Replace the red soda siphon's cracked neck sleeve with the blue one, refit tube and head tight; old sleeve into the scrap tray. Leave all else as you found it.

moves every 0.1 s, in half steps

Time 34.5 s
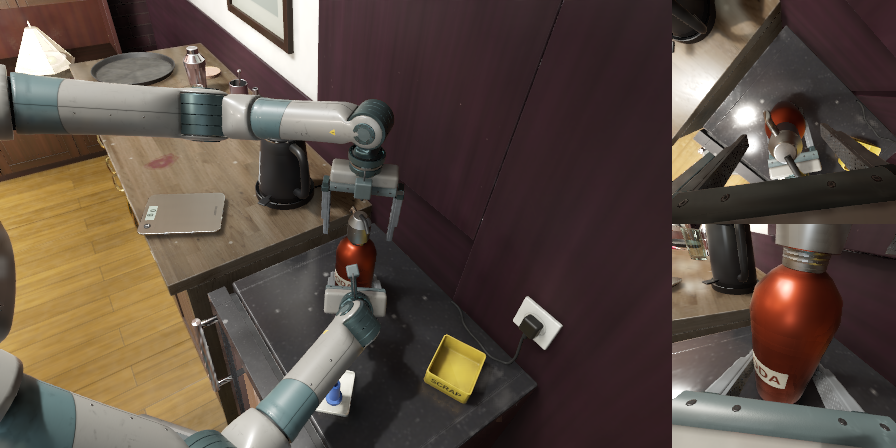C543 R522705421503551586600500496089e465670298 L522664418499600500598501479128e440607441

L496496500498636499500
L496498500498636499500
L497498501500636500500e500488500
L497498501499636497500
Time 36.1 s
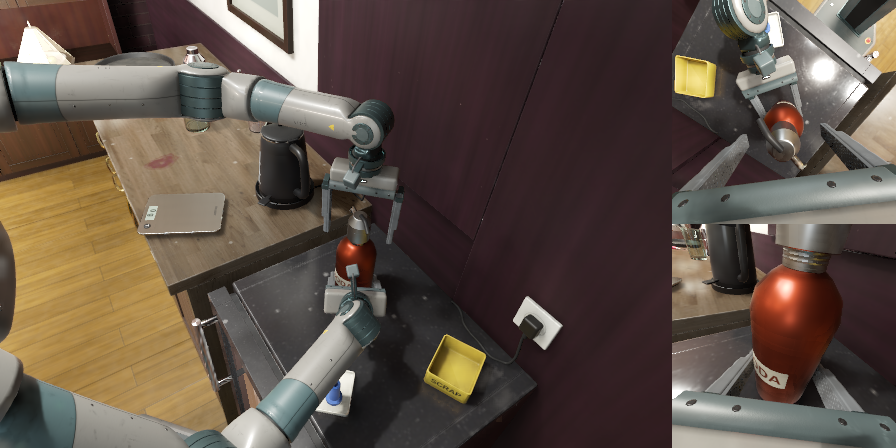C543 R522705421503551586600500496089e465670298 L522664418500600500404500529128e441597445

L496498500
hold
hold
hold
L497498501500500500460
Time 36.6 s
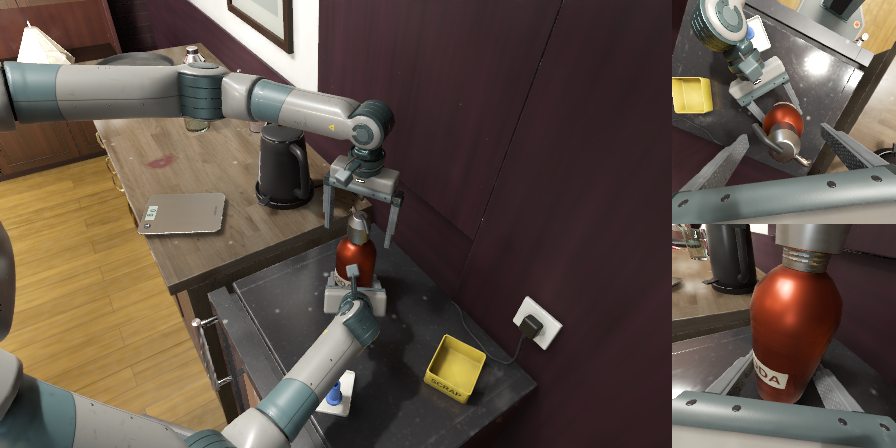C543 R522705421503551586600500496089e465670298 L522664418500600500408500540128e441597445

L497498501500500500460
L498498499498500499460
L496496500498500499460
L496498500500500500460
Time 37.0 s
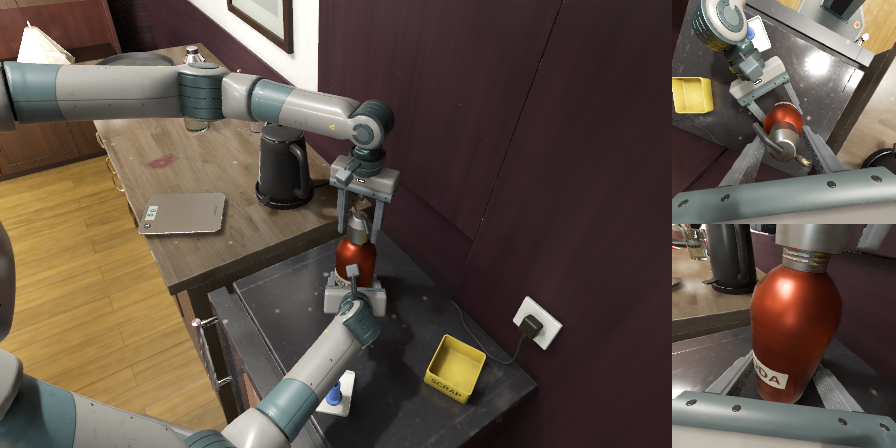C543 R522705421503551586600500496089e465670298 L522664418500600500408500540065e441597445

L496498500500500500460
L496498500500488500490
L496498500500450500490
L496498500500408500490
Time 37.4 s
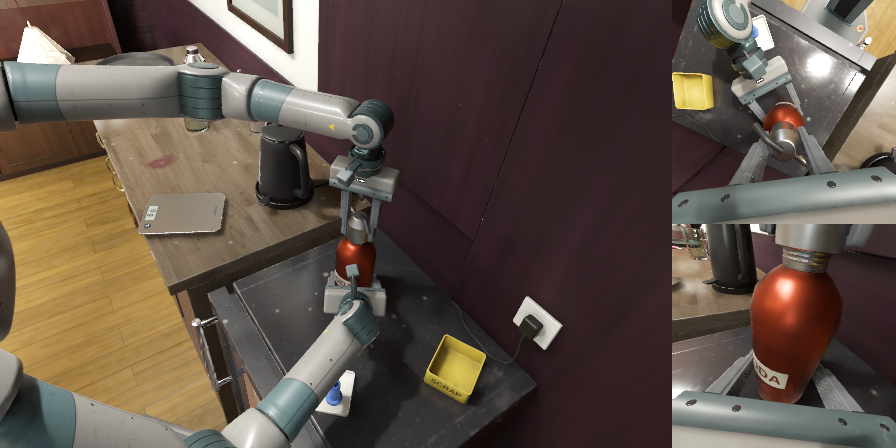C543 R522705421503551586600500496089e465670298 L522664418500600500407500536049e441598445

L496498500502378501500
L496498500502368501500
L496496500502364501500
L496496500500364500500
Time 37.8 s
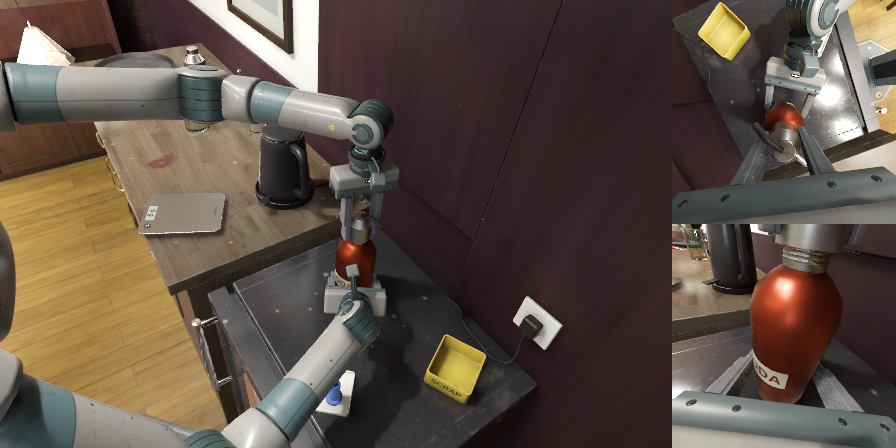C543 R522705421503551586600500496089e465670298 L522664417500600500409500458049e440599445

L496498500500362500500
L496496500502364501500e502520485
L496496500501364503500
L496496500499364502500
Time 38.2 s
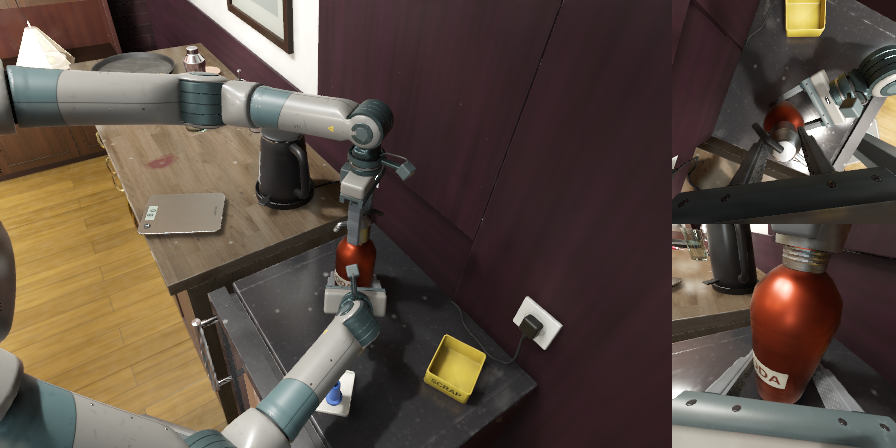C543 R522705422503551586600500496089e465670298 L522663417501600500459500409049e440602444

L496498500499362502500
L496498500499362502500
L496496500499362502500
L496498500499364502500
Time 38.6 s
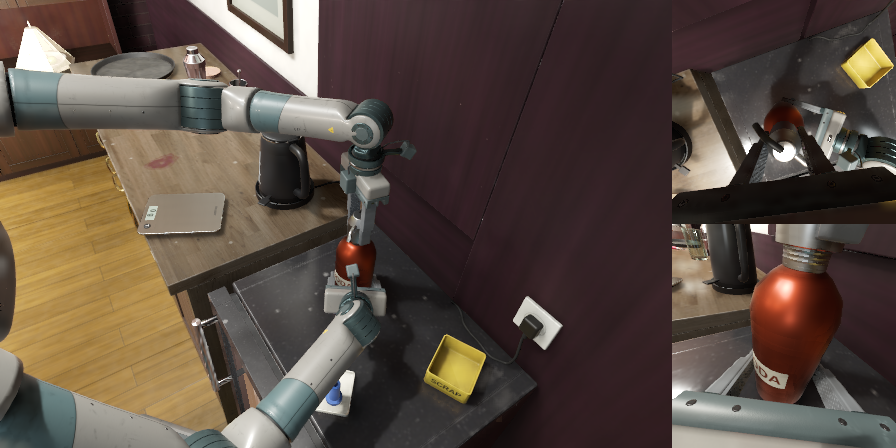C543 R522705422503551586600500496089e465670298 L522663418501600500548500412049e440604443

L496496500499364502500
L496496500499364502500
L496496500499364502500
L496494500499364502500e505518480
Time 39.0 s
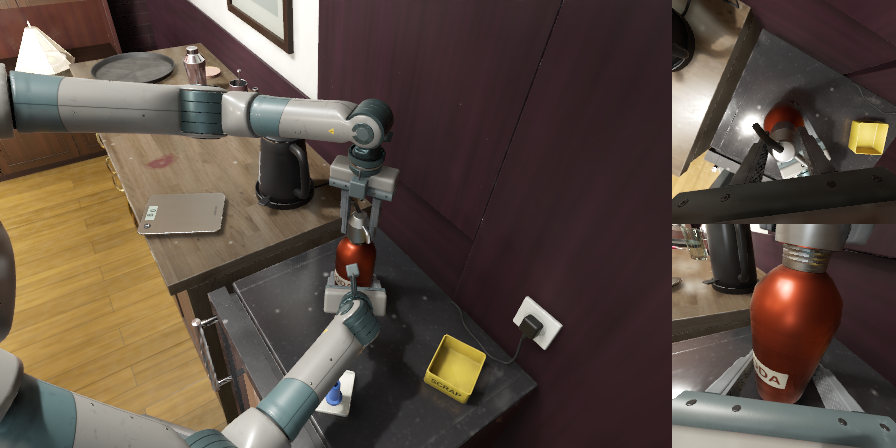C543 R522705422503552586600500496089e465670298 L522663418500600500597500475049e440607442

L495494497499362502500
L494492499500362500500
L496494500500362500500
L497494501500374500500
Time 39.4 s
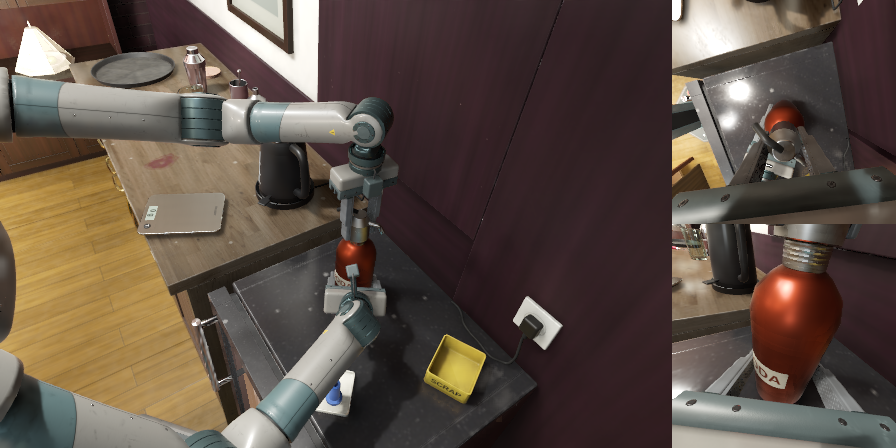C543 R522705421503551586600500496089e465670298 L522663418500600500584500554049e440611440

L498496499500414500500
hold
L496498500500486500500
hold
